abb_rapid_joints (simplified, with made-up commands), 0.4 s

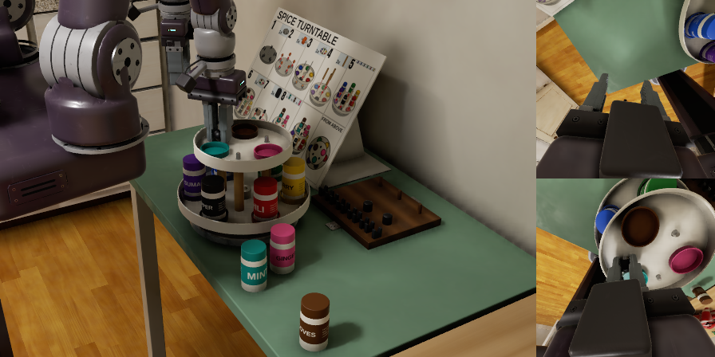R joints -27 18 35 107 0 18 -4, 349 -39 166, 2 1 -100, 53 -85 0, 16. L joints 1 23 21 110 0 26 -43, 410 198 201, 1 0 -100, -67 -74 0, 60. Torso joints 792. Base. Camera -275 -1000 704, 53 69 -48, 79 -61 0
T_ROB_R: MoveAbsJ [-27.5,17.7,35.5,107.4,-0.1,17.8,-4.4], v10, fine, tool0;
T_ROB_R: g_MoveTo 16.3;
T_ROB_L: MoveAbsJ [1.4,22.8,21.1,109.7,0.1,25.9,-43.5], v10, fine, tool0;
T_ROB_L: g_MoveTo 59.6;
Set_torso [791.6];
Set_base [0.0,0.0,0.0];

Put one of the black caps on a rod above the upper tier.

T_ROB_R: MoveAbsJ [-27.3,18.2,35.3,106.8,0.7,17.9,-5.4], v10, fine, tool0;
T_ROB_R: g_MoveTo 15.3;
T_ROB_L: MoveAbsJ [1.4,22.9,21.1,109.6,0.1,26.0,-43.5], v10, fine, tool0;
Set_base [0.1,0.0,0.0];
